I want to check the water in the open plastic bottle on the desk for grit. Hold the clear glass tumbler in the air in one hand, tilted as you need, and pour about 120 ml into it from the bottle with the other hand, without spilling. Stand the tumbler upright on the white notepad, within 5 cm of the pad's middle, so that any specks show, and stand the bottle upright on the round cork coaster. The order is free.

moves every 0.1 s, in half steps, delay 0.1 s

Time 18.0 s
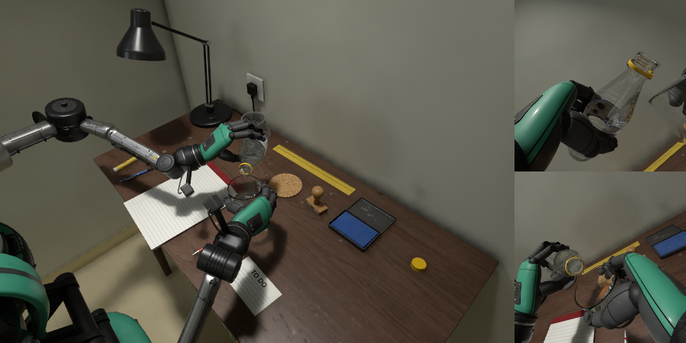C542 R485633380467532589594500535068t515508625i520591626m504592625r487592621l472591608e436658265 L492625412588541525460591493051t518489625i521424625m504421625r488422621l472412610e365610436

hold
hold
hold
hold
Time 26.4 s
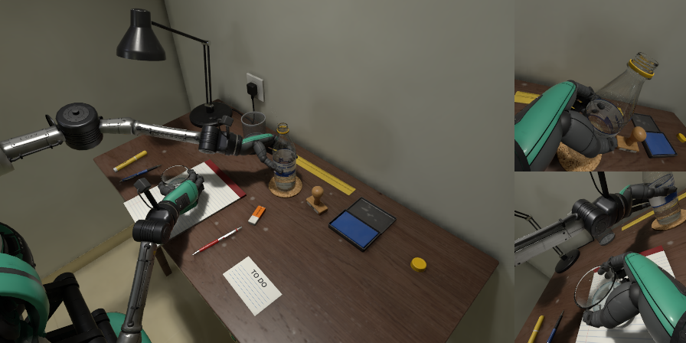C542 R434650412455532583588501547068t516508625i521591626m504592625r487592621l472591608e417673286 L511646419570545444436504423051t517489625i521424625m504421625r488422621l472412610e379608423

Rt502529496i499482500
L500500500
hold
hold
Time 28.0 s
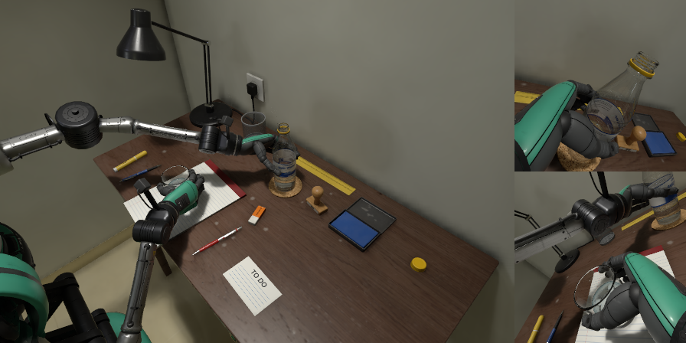C542 R434650412455533583588501547079t515501625i521595626m504595625r487596621l472596607e417673285 L511646419570545444436504424069t516496625i521411626m504412626r487412622l473404606e380607423

Ll500499500
Rt500496500 Lr500498500l500501501
R501498498t500497500m500502500 L499498502t500503500i500497500m500497500r500496500l500500501
R507494488t500494499i500505499m500506500r500505500l500504498 L490496507t500508500i500492500m500492500r500491500l500496498
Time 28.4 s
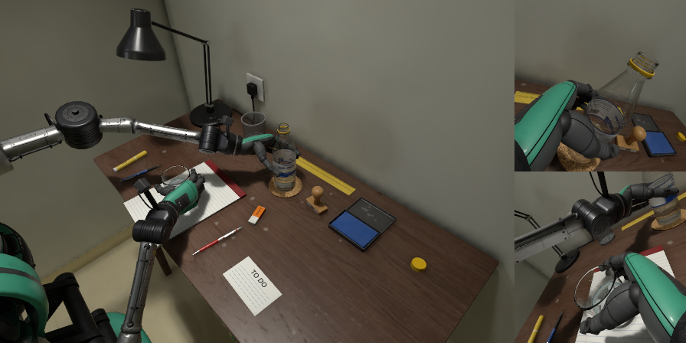C542 R434650412455533583588501547092t515493624i521600625m504600625r487601621l472600605e417673286 L511646419570545444436504424076t515499625i521408626m504408626r487407622l472402606e380607423

R512488474l500504498 L481494516r500492500l500496498
R519482462i500504499r500505500 L469490524l500497499
R526478452 L459484532
R534470441i500501500e535478443 L449482539
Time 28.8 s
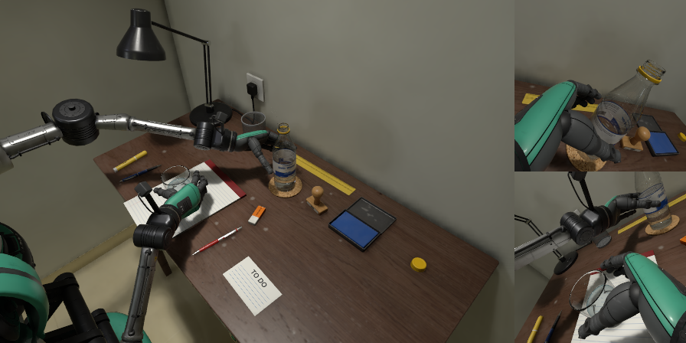C542 R438647406456533583588501547096t515488623i521605624m504606625r487606621l472604602e419671281 L506645423570545444436504423092t515507625i522400626m504400626r487399622l472399604e376608427

R540466433e540470433 L442478544
R546462432 L441474546500498500500
R548460436500498500500 L442470541e443470537
R545462449500496500500 L449470535500498500500e450464527
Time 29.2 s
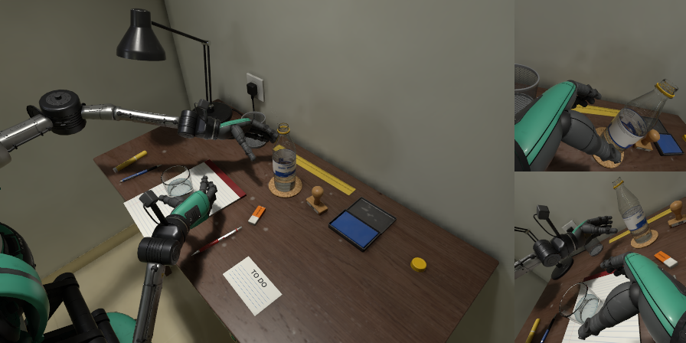C542 R447640392456533583588501547096t515488623i521606624m504606625r487607621l472604602e427665268 L494640433571545445437504422092t515507625i522400626m504400626r487399622l473400604e363605437

R543464462 L458470526e460470520
R536470475 L468476519499498502500e470474513
R526478482 L478482513e480476507
R514488491 L488490506e492488504
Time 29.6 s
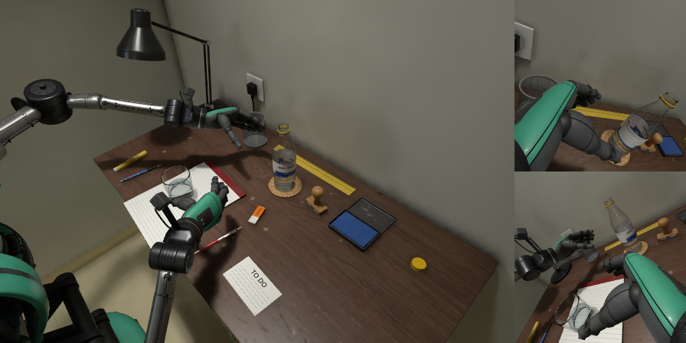C542 R455633384454533583588501548096t515488623i521606624m504606625r487607621l472604602e434658260 L486634439571545446438504421092t515507625i522400626m504400626r487399622l473400604e354599442

Le497494500
L500500500
hold
hold
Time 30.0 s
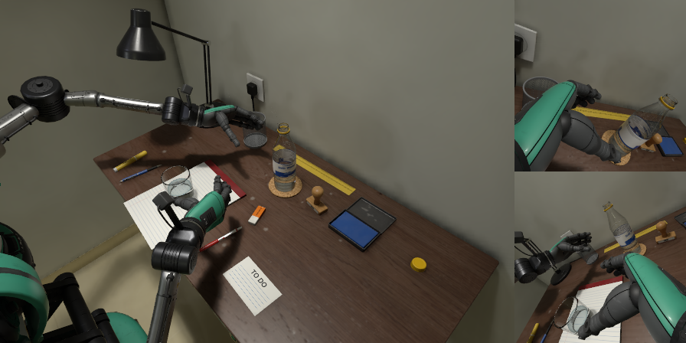C542 R456632383454533583588501548096t515488623i521606624m504606625r487607621l472604602e435656259 L485633439571545446438504421092t515507625i522400626m504400626r487399622l473400604e353597442

hold
hold
hold
hold
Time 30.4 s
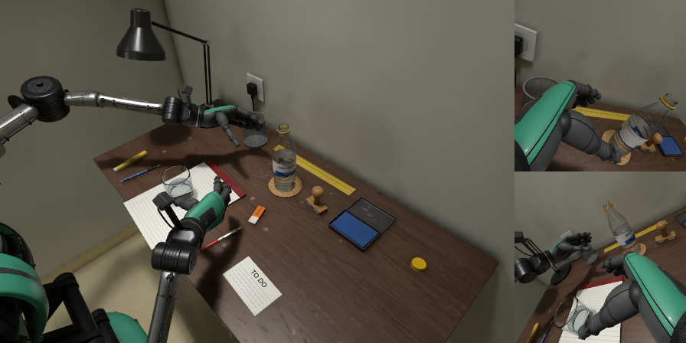C542 R456632383454533583588501548096t515488623i521606624m504606625r487607621l472604602e434656259 L485633439571545446438504422092t515507625i522400626m504400626r487399622l473400604e353597442

hold
hold
hold
hold
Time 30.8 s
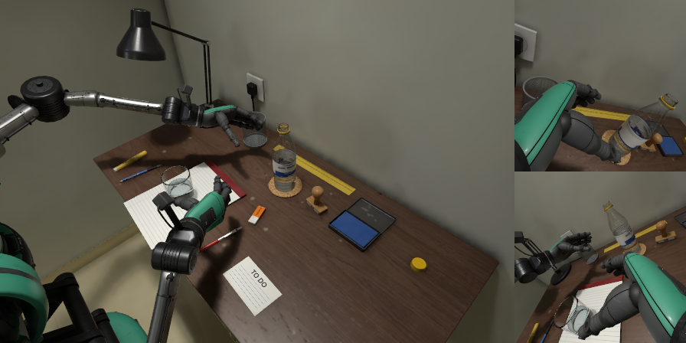C542 R456632383454533583588501548096t515488623i521606624m504606625r487607621l472604602e434656259 L485633439571545446438504422092t515507625i522400626m504400626r487399622l473400604e353597442

hold
hold
hold
hold
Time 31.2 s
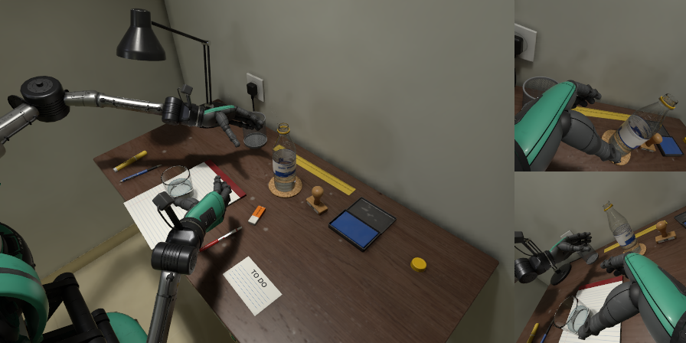C542 R456632383454533583588501548096t515488623i521606624m504606625r487607621l472604602e434656259 L485633439571545446438504422092t515507625i522400626m504400626r487399622l473400604e353597442

done
